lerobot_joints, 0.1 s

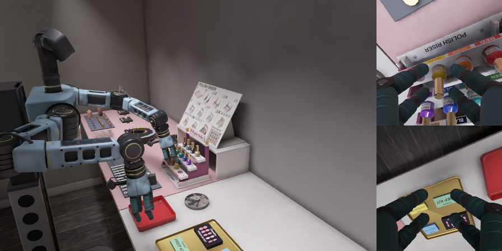R joints 82 126 -87 128 -91 78 112, 265 -505 940, 12 -4 -99, 34 94 0, 28, tips 19 -22 131, 19 22 131, -19 22 131, -19 -22 131. L joints 80 3 -93 73 -111 74 141, 520 -79 867, 24 -10 -96, 38 93 0, 26, tips 18 21 131, 19 -21 131, -19 -21 131, -19 21 131. Torso joints 679. Base. Camera 108 -1176 1458, 39 86 -33, 91 -42 -1
{"right_j1.pos": 82.0, "right_j2.pos": 126.0, "right_j3.pos": -86.8, "right_j4.pos": 127.7, "right_j5.pos": -91.1, "right_j6.pos": 77.8, "right_j7.pos": 111.9, "right_grip.pos": 25, "right_thumb_x.pos": 18.8, "right_thumb_y.pos": -22.0, "right_thumb_z.pos": 131.4, "right_index_x.pos": 18.6, "right_index_y.pos": 22.0, "right_index_z.pos": 131.3, "right_middle_x.pos": -18.6, "right_middle_y.pos": 21.6, "right_middle_z.pos": 131.0, "right_ring_x.pos": -18.6, "right_ring_y.pos": -22.0, "right_ring_z.pos": 131.1, "left_j1.pos": 80.1, "left_j2.pos": 2.7, "left_j3.pos": -93.2, "left_j4.pos": 73.1, "left_j5.pos": -110.5, "left_j6.pos": 73.7, "left_j7.pos": 141.4, "left_grip.pos": 23, "left_thumb_x.pos": 18.4, "left_thumb_y.pos": 21.0, "left_thumb_z.pos": 131.0, "left_index_x.pos": 18.6, "left_index_y.pos": -21.1, "left_index_z.pos": 131.1, "left_middle_x.pos": -18.6, "left_middle_y.pos": -21.1, "left_middle_z.pos": 131.3, "left_ring_x.pos": -18.6, "left_ring_y.pos": 21.1, "left_ring_z.pos": 131.3, "t1.pos": 679.0, "forward.pos": 0.0, "left.pos": 0.0, "turn_left.pos": 0.0}

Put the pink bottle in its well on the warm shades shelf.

{"right_j1.pos": 82.1, "right_j2.pos": 126.0, "right_j3.pos": -86.8, "right_j4.pos": 127.8, "right_j5.pos": -91.1, "right_j6.pos": 77.9, "right_j7.pos": 111.9, "right_grip.pos": 25, "right_thumb_x.pos": 18.8, "right_thumb_y.pos": -22.2, "right_thumb_z.pos": 131.4, "right_index_x.pos": 18.6, "right_index_y.pos": 22.3, "right_index_z.pos": 131.4, "right_middle_x.pos": -18.6, "right_middle_y.pos": 21.8, "right_middle_z.pos": 131.6, "right_ring_x.pos": -18.6, "right_ring_y.pos": -21.5, "right_ring_z.pos": 131.6, "left_j1.pos": 81.7, "left_j2.pos": 5.2, "left_j3.pos": -92.0, "left_j4.pos": 76.8, "left_j5.pos": -109.2, "left_j6.pos": 75.3, "left_j7.pos": 140.1, "left_grip.pos": 23, "left_thumb_x.pos": 18.4, "left_thumb_y.pos": 21.4, "left_thumb_z.pos": 131.1, "left_index_x.pos": 18.6, "left_index_y.pos": -21.5, "left_index_z.pos": 131.2, "left_middle_x.pos": -18.6, "left_middle_y.pos": -21.2, "left_middle_z.pos": 131.1, "left_ring_x.pos": -18.6, "left_ring_y.pos": 21.2, "left_ring_z.pos": 131.1, "t1.pos": 679.0, "forward.pos": 0.1, "left.pos": 0.0, "turn_left.pos": 0.0}
